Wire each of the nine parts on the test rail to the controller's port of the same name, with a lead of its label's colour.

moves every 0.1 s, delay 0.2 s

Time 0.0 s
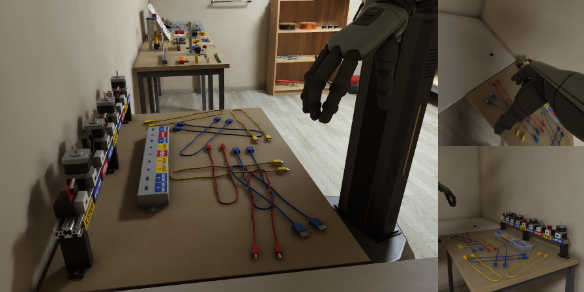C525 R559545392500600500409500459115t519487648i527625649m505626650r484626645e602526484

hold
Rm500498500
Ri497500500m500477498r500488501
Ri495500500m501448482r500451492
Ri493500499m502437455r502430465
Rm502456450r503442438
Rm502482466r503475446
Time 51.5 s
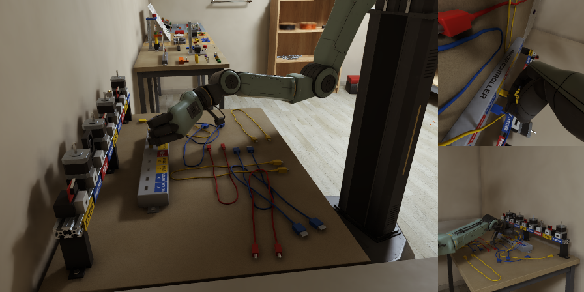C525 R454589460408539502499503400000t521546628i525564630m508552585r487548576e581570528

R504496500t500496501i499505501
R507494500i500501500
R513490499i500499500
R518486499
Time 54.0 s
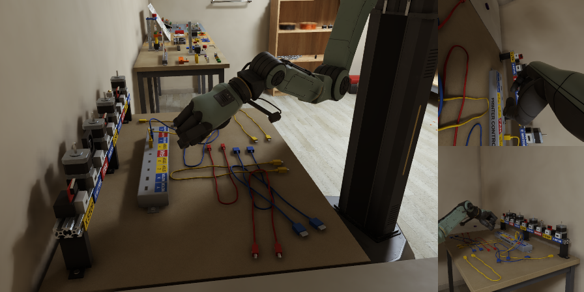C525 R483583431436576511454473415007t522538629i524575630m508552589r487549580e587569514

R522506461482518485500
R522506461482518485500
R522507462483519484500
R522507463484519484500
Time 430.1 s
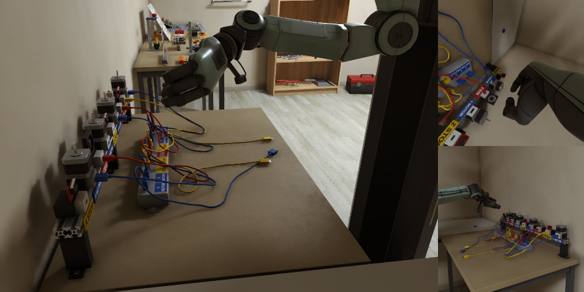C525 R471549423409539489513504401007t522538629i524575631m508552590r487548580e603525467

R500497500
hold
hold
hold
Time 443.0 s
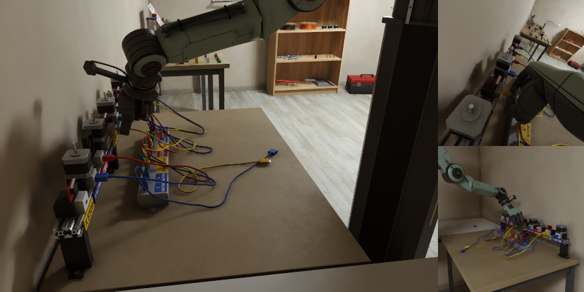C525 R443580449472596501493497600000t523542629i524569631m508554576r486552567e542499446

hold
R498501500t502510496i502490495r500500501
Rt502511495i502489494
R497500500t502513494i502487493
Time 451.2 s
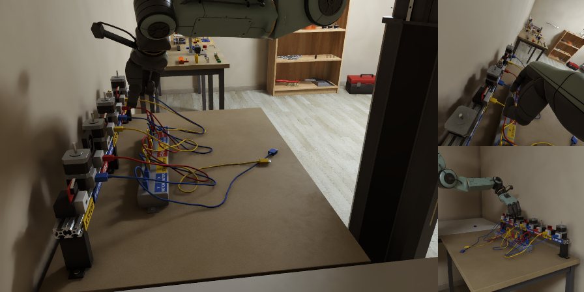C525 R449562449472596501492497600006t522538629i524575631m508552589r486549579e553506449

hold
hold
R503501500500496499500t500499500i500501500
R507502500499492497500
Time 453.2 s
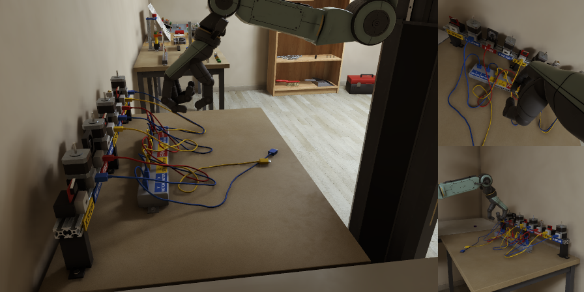C525 R486568450521596481402520494008t522537629i524575631m508553589r486549579e589519467

R523504500496469496500
R523505499496469496500
R524505499495469496500
R524505500495469496500
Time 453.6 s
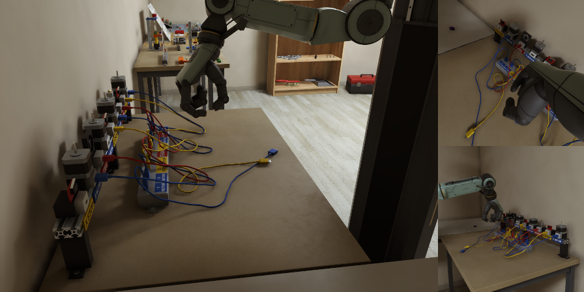C525 R497570450533594489417523449008t522537629i524575631m508553589r486549579e587519468

R524505499496469496500
R524505499496469496500
R521503499496473497500
R518503500496478497500
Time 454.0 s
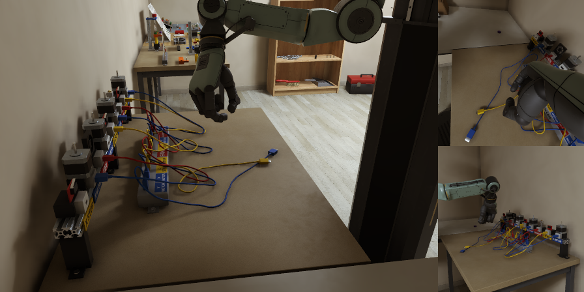C525 R508572450539592500451521415008t522537629i524575631m508553589r486549579e582518469

R514502500497484497500
R509501500498489498500
R504500500499494499500
hold
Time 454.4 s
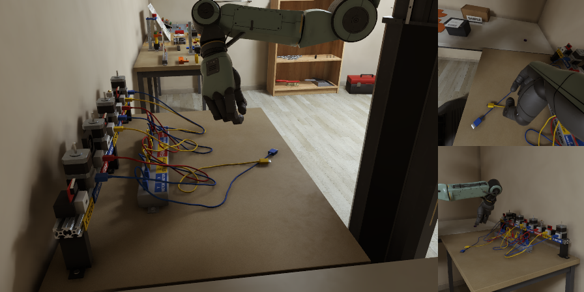C525 R515573450541591507479517404008t522537629i524575631m508553589r486549579e579517469

hold
R500501500
R500505500e500505500
R500513500e500513500
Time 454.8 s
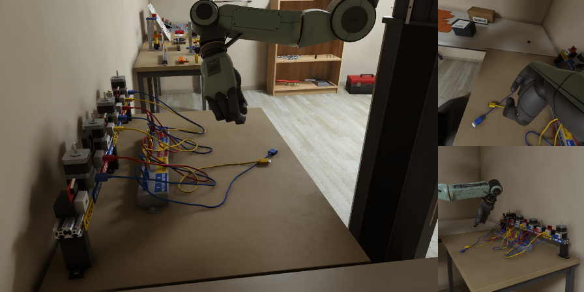C525 R516573450541591508483516403008t522537629i524575631m508553589r486549579e578517469

R500520500e501519500
R500524500e501521500
R500525500e500521500
R500523500e500521500
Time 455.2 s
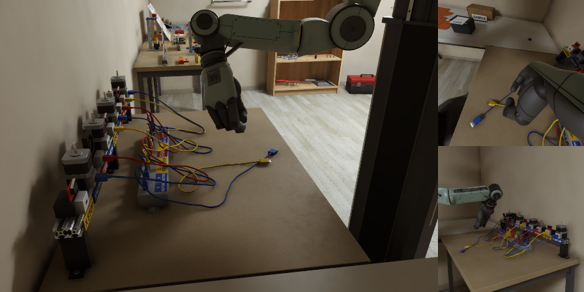C525 R516580450541591508482516403008t522537629i524575631m508553589r486549579e578522469

R500519500e501521500
R500513500e501520500
hold
hold
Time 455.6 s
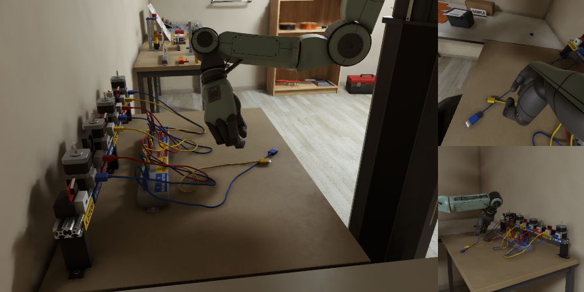C525 R516589450541591508482516403008t522537629i524575631m508553589r486549579e578531469

hold
hold
hold
R502504500498498501500
R505507500496495502500
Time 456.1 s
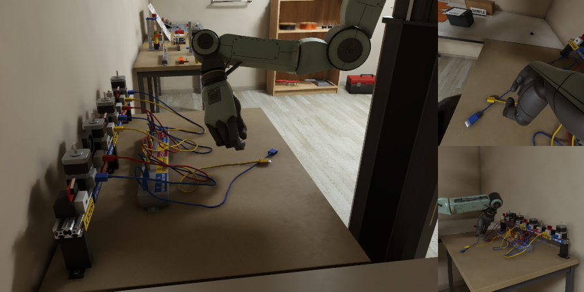C525 R516590450541591508482516403008t522537629i524575631m508553589r486549579e578534469

R508512501494492503500
R509515501493490503500
R509515501493490503500
R508512501493492503500
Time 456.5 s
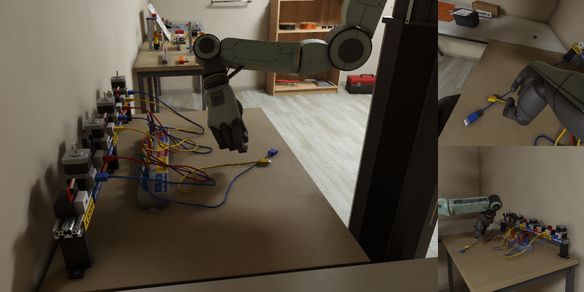C525 R518593450538592505489510401008t522537629i524575631m508553589r486549579e580534469

R505508501496495502500
R503504500498497501500
R501501500
hold
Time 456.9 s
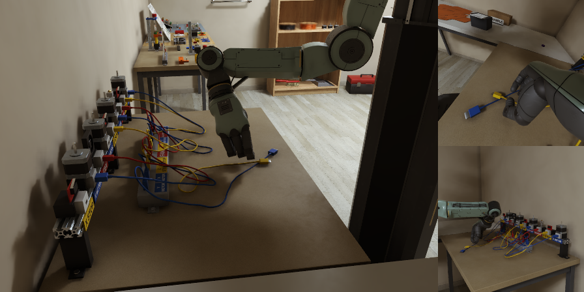C525 R521598451534594501501501400008t522537629i524575631m508553589r486549579e580534469

hold
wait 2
R508502499500498500500
R517504499500497500500
R523506500
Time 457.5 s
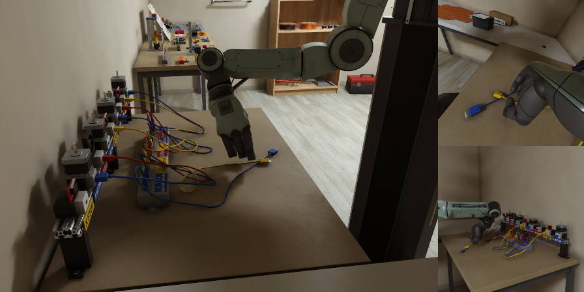C525 R521599451534594501502500400008t522537629i524575631m508553589r486549579e580534469

R524508501
R519510501
R512510500
R505508500
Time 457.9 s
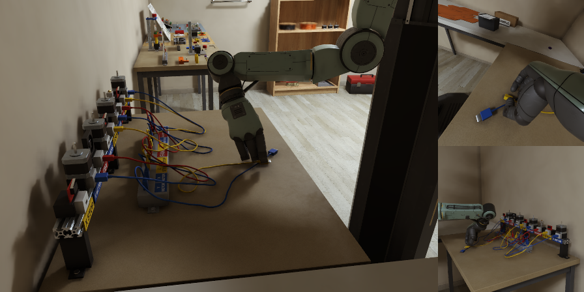C525 R530601451534594502505500400008t522537629i524575631m508553589r486549579e588536468

R501507500
R498504500
R496502500
R494501500
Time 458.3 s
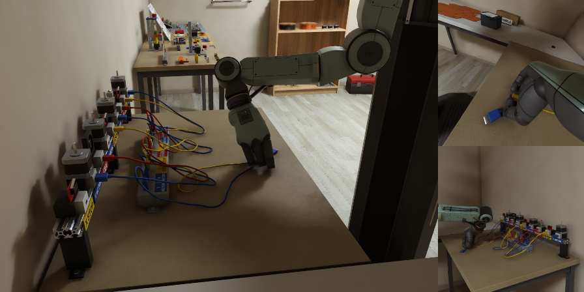C525 R533605451534594502505500400008t522537629i524575631m508553589r486549579e591536468

R492501499
R490501499
R490500500t499499500
R491500500
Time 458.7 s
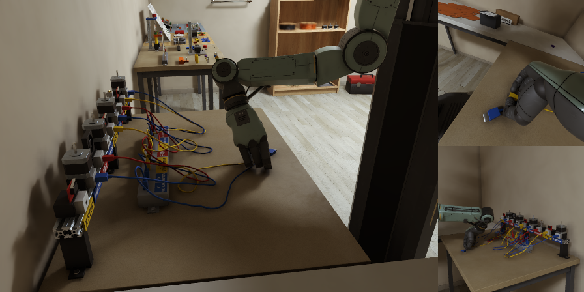C525 R531605451534594502505500400007t523538629i524575631m508553589r486549579e588536468

R492500499
R495500499
hold
hold
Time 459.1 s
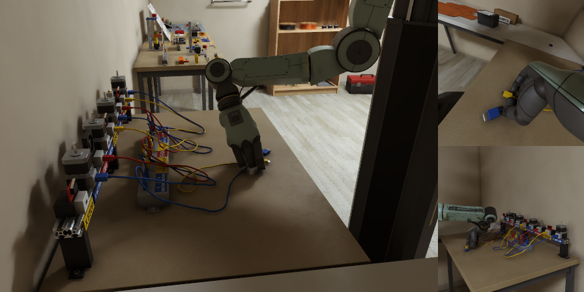C525 R527605450534594502505500400008t523537628i524575631m508553589r486549579e584535469

R501500501500502500500
R502500502500503500500t499501500i500498500
R503501502t500504500i501495500
hold
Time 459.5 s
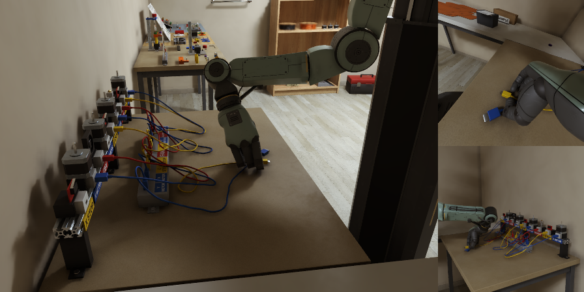C525 R526605450534594501503500400008t522537628i524575631m508553589r486549579e584535469

Ri500495500
Rt500502501i500495500
Rt500498501i500499500
R501501500t501507497i502492496m500500498r500500499
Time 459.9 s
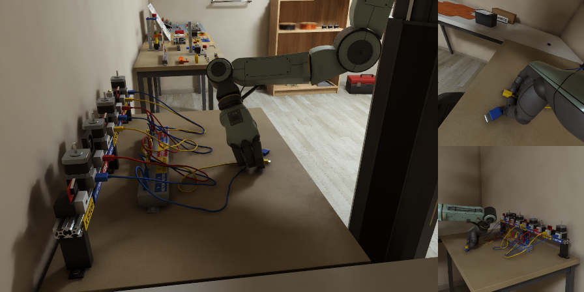C525 R527605451534594501502500400002t522540628i524571631m508553589r486549579e585535469

R501501500t502516492i503484490m500500496r500500496
Rt503523488i504479486
Rt502518491i501482489m500500496r500500496
Rt502514493i499486492m500500496r500500497
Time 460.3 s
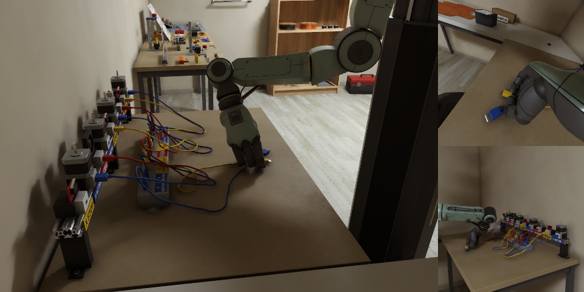C525 R527605451534594501502500400000t522541628i527568630m508553587r486549578e585535469

Rt502511495i501488494m500500496r500500497
Rt502514493i502486492m500500496r500501497
Rt503516492i503484490m500500496r500501497
Rt503519491i503482489m500500497r500501497
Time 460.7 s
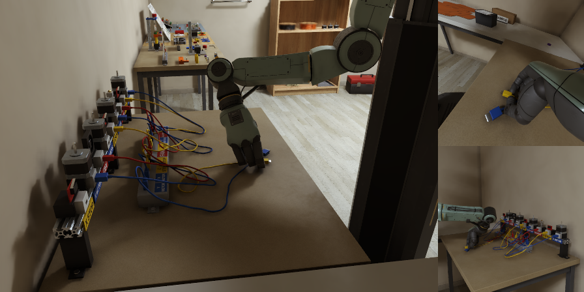C525 R527605451534594501502500400000t522542628i525568631m508553582r486549573e585535469

Rt503521489i504480487m500500497r500501497
Rt503522488i505479487
Rt502516492i503485491m500500501r500500501
R500500500t501505497i501497496m500500507r500499506
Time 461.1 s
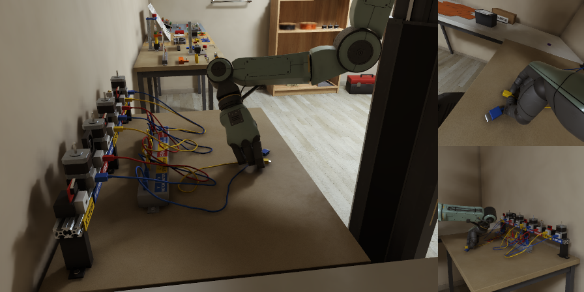C525 R527605451534594501502500400000t522542628i524568631m508553578r486550569e585535469

Rt500497500i499506499m500500511r500498510
Rt500496501i498507500m500499509r500498508
Rt500495501i498506501m500500506r500500505
Rr500500502
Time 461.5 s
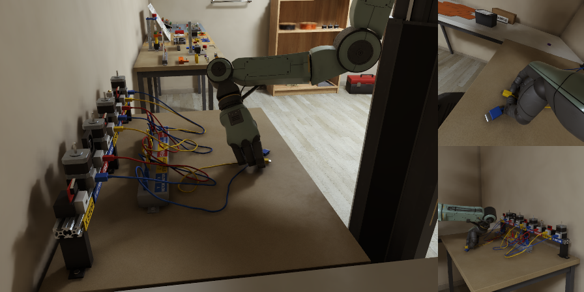C525 R527605451534594501502500400001t522542628i525570630m508552584r486549574e585535469

Ri500501500
Ri500499500
R500499500
R501499500
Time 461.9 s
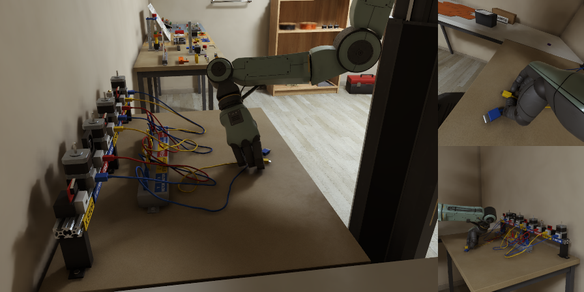C525 R527605451534594501502500400007t522538628i523576631m508552590r486548579e585535469

R503499500
R504499500t500501500i500498500
R502501500t500505500i501495500
R500502500i501495500
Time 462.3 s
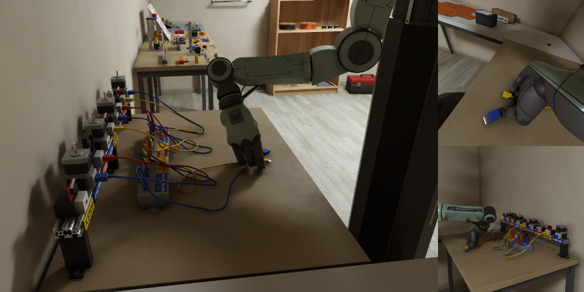C525 R528605451534594501502500400008t522537629i524575631m508552590r486548579e586535469

Ri501494500
R500501500t500499500i500497500
Rt500507496i501492495m500500498r500500499
Rt502516492i503484490m500499496r500500496
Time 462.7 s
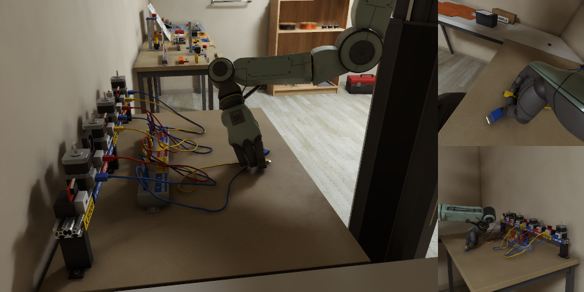C525 R528605451534594501502500400001t522541629i525570631m508552590r486548579e586535469

Rt503523487i505479486
Rt503522488m500500496r500500496
Ri504479486m500500496r500500497
Rt502521489i504480488m500500496r500500497
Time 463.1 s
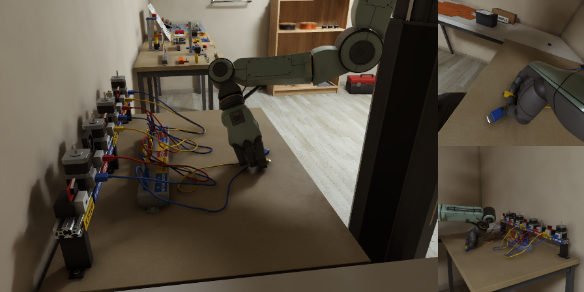C525 R528605451534594501502500400000t523542628i525568630m508552586r486548576e586535469

Rt502517491i504483490m500500496r500501497
Rt501513494i502487493m500500496r500501497
R500500500500501500500t501510495i502489494m500500496r500501497
R500496497500503500500t501509496i502490495m500500497r500501497
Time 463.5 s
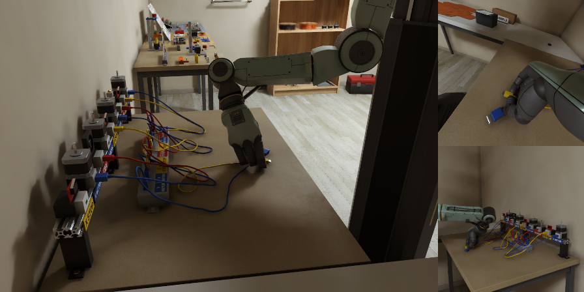C525 R528605451534594501502500400000t523542628i524568631m508552581r486549572e586535469

R500491494500505500500m500501498
R500488488500509500500r500501498
R499487481499514500500t501508497i502491496m500502499r500502499
R498489472500521500500t501509496i502490495
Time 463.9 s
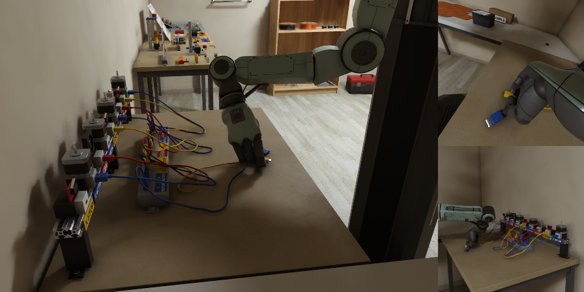C525 R528603450534594500498500400000t522542628i524568631m508552577r486550569e588536469

R497494465500527499500
R493497463500530498500t501511495i502489494
R490498464500530498500t501512494i502488493
R490499468500527499500t501514493i502486492
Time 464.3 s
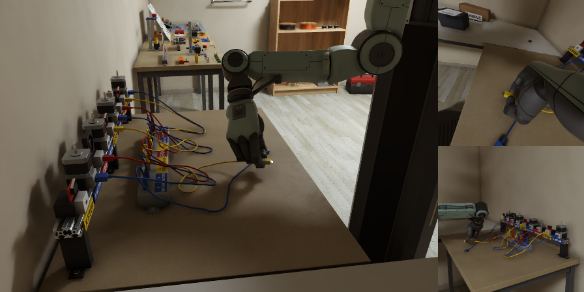C525 R527599438533594490468501405001t522541629i525568631m508554576r486552567e598536467

R491500475500522499500t502515492i503485491
R493500482500515499500t502517491i503484490
R496500489500509500500
R498500494499505500500i503484490
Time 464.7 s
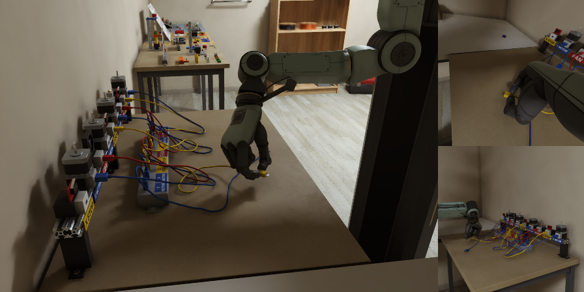C525 R523598423530593478434504425000t522542629i524568631m508554576r486552568e607536467

Rt502516492
hold
hold
Rt503514493i503486492
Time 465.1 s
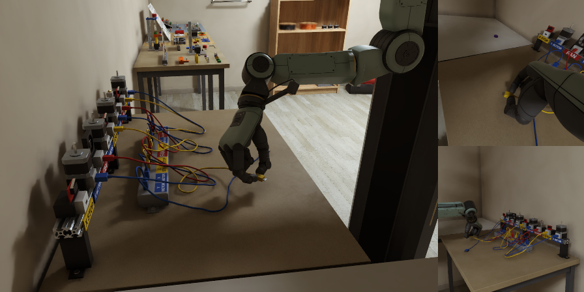C525 R522598420529592475428504431000t522542628i525568631m508554576r486552568e609536468

Rt502510495i502490494m500500499r500500499 B504500505
Rt502507497i501492496 B513500517
B524501532
B531501543
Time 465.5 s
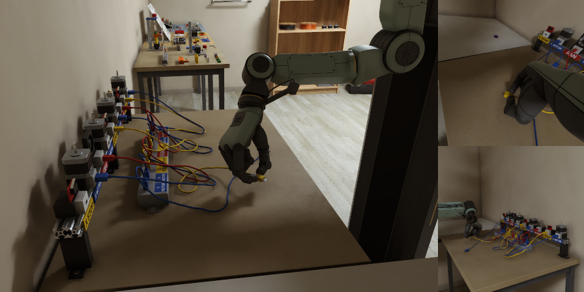C525 R522598419529592475428504431000t522542629i525568631m508554576r486552567e609536467

B535501546
B533501544
B526501536
B515500521
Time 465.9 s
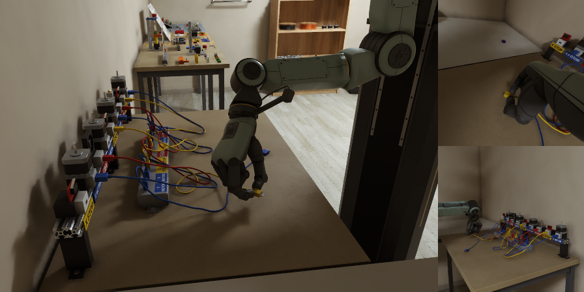C525 R518598402532592479436504423001t522541629i524568631m508554575r486552567e599536460

hold
hold
hold
hold
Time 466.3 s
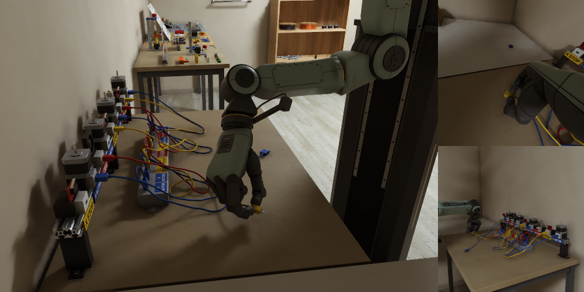C525 R517598391533592481442504418001t523541629i524568631m508554575r486552567e594536455

hold
hold
hold
hold
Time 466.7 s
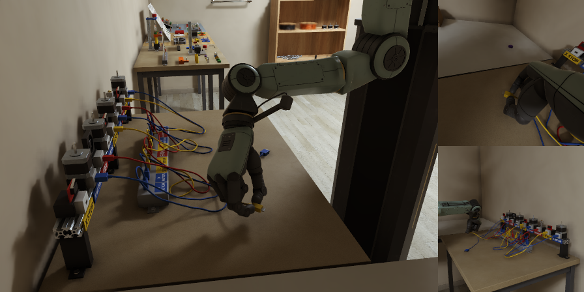C525 R517598391533592481442504419001t523541629i524568631m508554575r486552567e594536455

hold
R497500498499503499500
R494500495498508498500
R491501492498513496500
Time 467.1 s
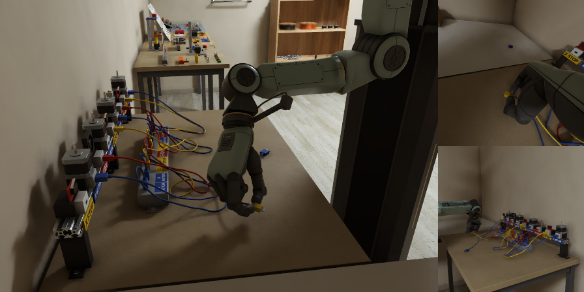C525 R517598391533592481442504419001t523541629i524568631m508554575r486552567e594536455

R489502490499517496500
R487503488502520497500
R486505487505522499500t501509496i502490495m500500501r500500501
R487505487507522500500t501511495i502489494
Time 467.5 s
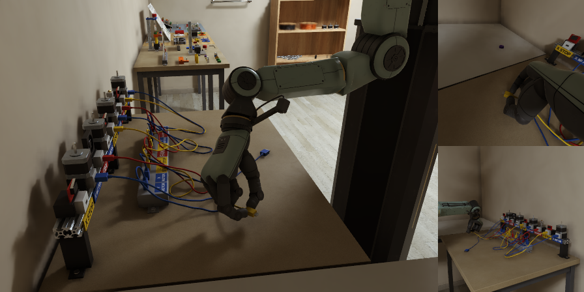C525 R514599388534590473428506431001t523541629i524568631m508554575r486552567e594536455

R489503489506520502500t502513494i503487493
R488501490505520503500t502515492i503485491
R487498492503520504500t502516491i503484490
R486495492501521505500
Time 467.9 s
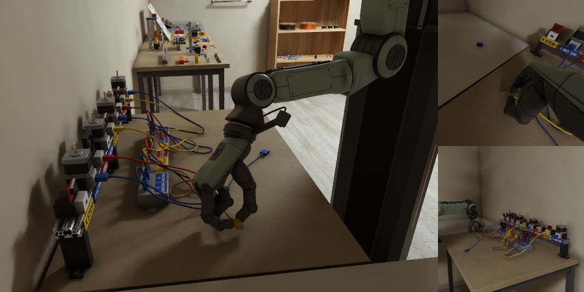C525 R507601382525592471410511457000t522542629i525568631m508554576r486552567e593536457

R485494493500522505500
R484495492499522504500t503517492
R483497491499522504500
R483498491499521504500
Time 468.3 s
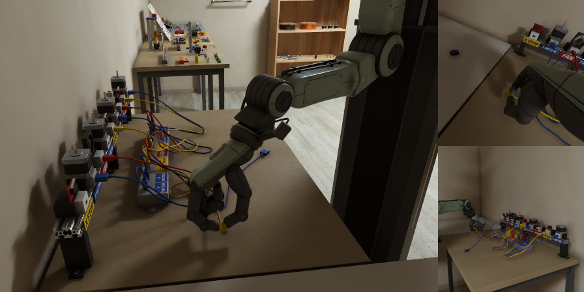C525 R501599379510594468401506488000t522541629i524568631m508554576r486552568e592536458

R483498491500520503500
R485499492500517502500
R489500494501512501500
R494500497501507500500t503515492i503485491
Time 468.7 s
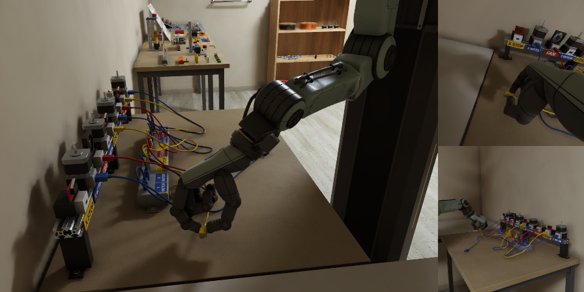C525 R493598375494594466402501520000t522541629i524568631m508554576r486552568e586536453

R498500499500503500500t502511495i502489494m500500499r500500499
Rt502508497i501492496
R500500500
hold
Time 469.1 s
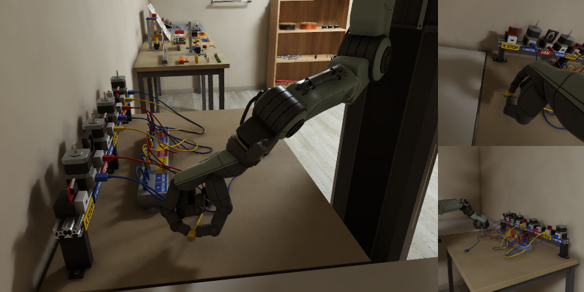C525 R489598373489594468405500532000t522541629i526568631m508554576r486552567e583536449

R499499500500502500500t501508496
R496496500500506500500
R492492499500511500500
R487488499500516500500
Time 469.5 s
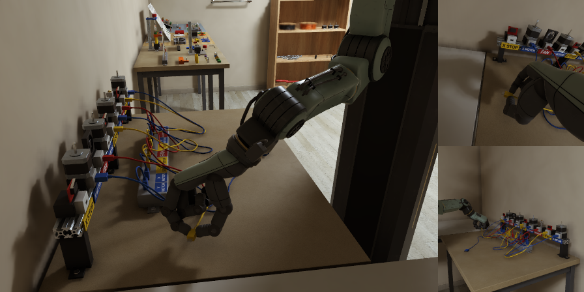C525 R489598373489594468406500533001t523541629i525568631m508554575r486552567e582536449

R483485498501522500500t502509496i501492495m500500501r500500501
R479481497501527500500t502511495i501490494
R477479497500530500500t502512494i502489493
R476479498500532500500t502514493i503487492
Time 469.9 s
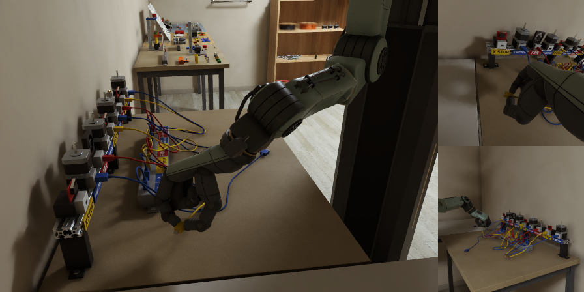C525 R483593373481594471417500555001t523541629i525568631m508554575r486552567e577535442

R476479498500532500500t502515492i503486491
R476479499500532500500t502517491i502484490
R475483499500530500500
R474487499499527500500t503516492i501484490
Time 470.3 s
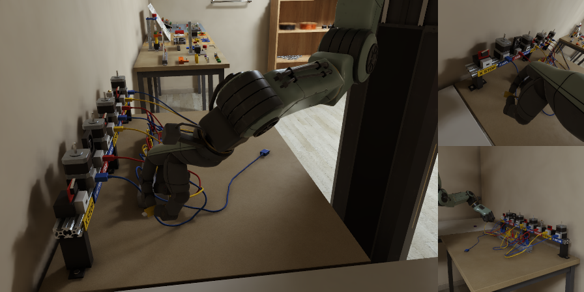C525 R473584372469593482451500587000t523542628i526568631m508554576r486552568e563530425

R475492499499522500500
R477499499500514500500
R481503499500507500500
R489503499500503500500
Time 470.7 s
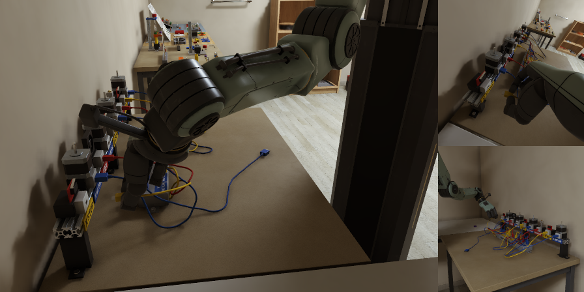C525 R461578372464593495489502599000t522542629i525568631m508554576r486552568e547518409

R495501500t503515492i503486491
R498501500t502511495i502490494m500500499r500500499
Rt501508497i501492496
hold
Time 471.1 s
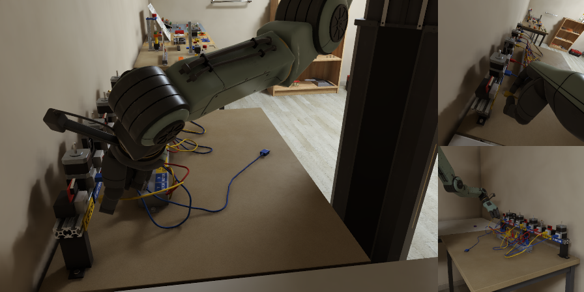C525 R456580372464593498497501600000t523541629i524568631m508554576r486552568e540512404

hold
hold
R496500498502499497500
R492500497504498495500
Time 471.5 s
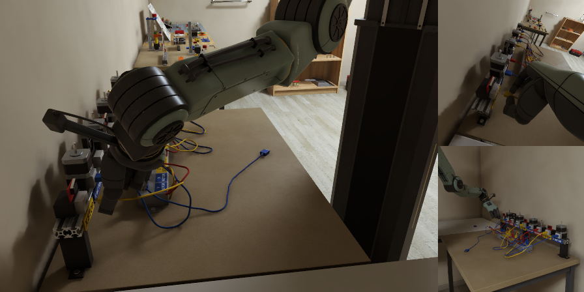C525 R455580372463593497496501600001t523541629i524568631m508554575r486552567e540512404

R492500498t502509496i502492495m500500501r500500501
R495501499501500499500
R497500500
R498499500t501509496
